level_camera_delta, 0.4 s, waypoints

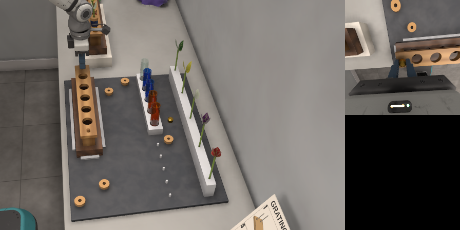R -231 1020 1261, 0 100 0, 20 0 -98, 19. Base. Camera 1154, 7 70 71, 100 -9 0

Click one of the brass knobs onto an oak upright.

R499514500500500500481
